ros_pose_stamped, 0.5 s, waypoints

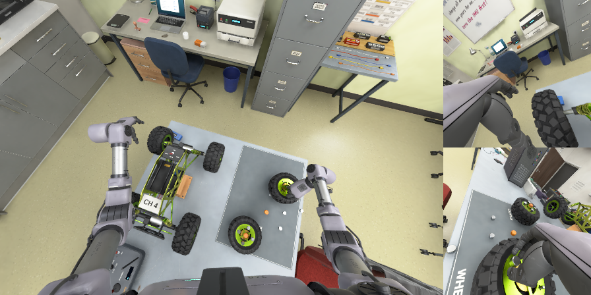R 264 -426 859, 2 0 -100, -55 84 -1, 24, tips 15 27 124, 22 66 125, 5 66 125, -11 40 66, -27 38 59. L 593 424 1073, 0 0 -100, -100 0 0, 96, tips 15 12 123, 26 -105 124, 5 -106 125, -16 -106 122, -40 -102 103. Base. Camera 216 -2 1773, 36 -1 -93, -4 -100 0
right_pose: {position: {x: 0.2643, y: -0.4264, z: 0.8590}, orientation: {x: -0.287, y: 0.958, z: -0.002, w: 0.008}}
right_gripper: {position: 0.0244}
right_thumb: {thumb_x: 0.0147, thumb_y: 0.0270, thumb_z: 0.1242}
right_index: {index_x: 0.0222, index_y: 0.0665, index_z: 0.1251}
right_middle: {middle_x: 0.0050, middle_y: 0.0664, middle_z: 0.1254}
right_ring: {ring_x: -0.0113, ring_y: 0.0399, ring_z: 0.0659}
right_little: {little_x: -0.0271, little_y: 0.0380, little_z: 0.0591}
left_pose: {position: {x: 0.5927, y: 0.4239, z: 1.0729}, orientation: {x: -0.707, y: 0.707, z: 0.000, w: 0.001}}
left_gripper: {position: 0.0960}
left_thumb: {thumb_x: 0.0150, thumb_y: 0.0120, thumb_z: 0.1231}
left_index: {index_x: 0.0259, index_y: -0.1054, index_z: 0.1244}
left_middle: {middle_x: 0.0050, middle_y: -0.1062, middle_z: 0.1253}
left_ring: {ring_x: -0.0161, ring_y: -0.1063, ring_z: 0.1217}
left_little: {little_x: -0.0397, little_y: -0.1020, little_z: 0.1032}
base: {forward: 0.0000, left: 0.0000, turn_left: 0.000}

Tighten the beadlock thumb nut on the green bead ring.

right_pose: {position: {x: 0.2655, y: -0.4259, z: 0.8571}, orientation: {x: -0.585, y: 0.811, z: 0.000, w: 0.000}}
right_gripper: {position: 0.0084}
right_thumb: {thumb_x: 0.0148, thumb_y: 0.0353, thumb_z: 0.1243}
right_index: {index_x: 0.0219, index_y: 0.0588, index_z: 0.1251}
right_middle: {middle_x: 0.0050, middle_y: 0.0565, middle_z: 0.1254}
right_ring: {ring_x: -0.0114, ring_y: 0.0397, ring_z: 0.0658}
right_little: {little_x: -0.0272, little_y: 0.0380, little_z: 0.0592}
left_pose: {position: {x: 0.5925, y: 0.4240, z: 1.0728}, orientation: {x: -0.707, y: 0.707, z: 0.000, w: 0.000}}
base: {forward: 0.0001, left: -0.0001, turn_left: 0.000}
